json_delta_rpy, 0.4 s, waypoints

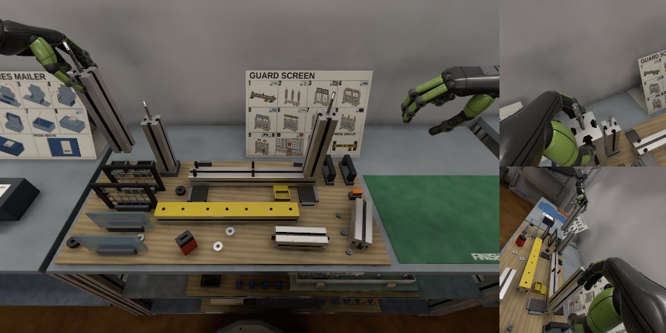R 465 -340 345, 12 32 -94, 32 88 34, 46, tips 15 16 124, 23 77 125, 6 77 125, -10 40 66, -21 39 59. L 567 352 378, 0 -42 -91, -100 0 -1, 37, tips 15 -21 124, 24 -73 125, 6 -73 125, -10 -43 56, -22 -41 51. Base. Head 0 49. Camera 102 1 626, 66 0 -75, 0 -100 0

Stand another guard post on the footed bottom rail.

{"right": {"position": {"x": -0.3, "y": -0.6, "z": 0.0}, "rotation": {"roll": 0.1, "pitch": 0.0, "yaw": 0.0}, "thumb": {"thumb_x": -0.2, "thumb_y": -0.4, "thumb_z": -0.1}, "index": {"index_x": 0.0, "index_y": -0.7, "index_z": 0.0}, "middle": {"middle_x": 0.0, "middle_y": 0.2, "middle_z": -0.3}, "ring": {"ring_x": 0.4, "ring_y": 0.1, "ring_z": -0.1}, "little": {"little_x": 0.2, "little_y": 0.0, "little_z": -0.1}}, "left": {"position": {"x": -34.4, "y": -88.0, "z": 70.8}, "rotation": {"roll": 0.0, "pitch": 0.2, "yaw": -0.2}, "grip": 0.23, "thumb": {"thumb_x": 3.4, "thumb_y": -24.4, "thumb_z": -6.8}, "index": {"index_x": -1.3, "index_y": 13.0, "index_z": -3.0}, "middle": {"middle_x": -0.3, "middle_y": 11.9, "middle_z": -3.9}, "ring": {"ring_x": -0.1, "ring_y": -0.2, "ring_z": -0.2}, "little": {"little_x": 0.5, "little_y": 0.4, "little_z": 0.7}}, "base": {"forward": -0.2, "left": -0.1, "turn_left": 0.0}}
